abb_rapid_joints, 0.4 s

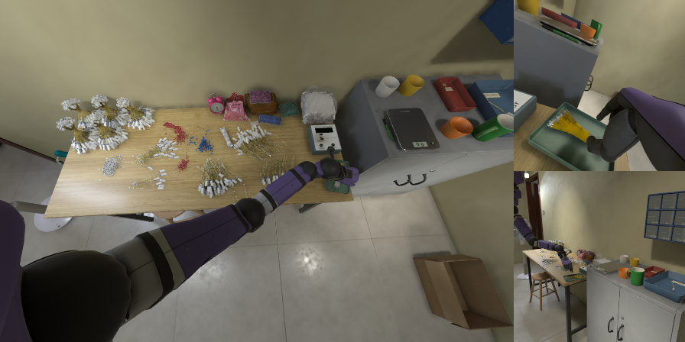R joints -33 30 59 29 -44 22, 617 296 75, 16 24 -96, 96 -24 11, 15, tips 15 24 122, 15 72 123, 6 36 86, -9 31 78, -18 33 69. Torso joints 305. Base. Camera 204 56 813, 3 36 -93, 100 -8 0
MoveAbsJ [-33.0,30.2,59.1,29.3,-44.0,22.3], vmax, fine, tool0;
g_MoveTo 15.0;
Set_thumb [14.9,23.6,121.9];
Set_index [15.0,71.6,123.1];
Set_middle [6.2,35.6,86.3];
Set_ring [-8.7,31.5,77.6];
Set_little [-18.3,32.8,68.8];
Set_torso [305.5];
Set_base [0.0,0.0,0.0];

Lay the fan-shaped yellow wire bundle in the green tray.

MoveAbsJ [-33.1,18.4,84.9,34.1,-50.3,6.3], vmax, fine, tool0;
g_MoveTo 15.1;
Set_thumb [14.8,23.5,122.0];
Set_index [15.7,72.3,122.7];
Set_middle [5.8,35.4,86.1];
Set_ring [-8.8,31.4,76.7];
Set_little [-18.2,32.9,69.5];
Set_base [0.2,0.0,0.0];
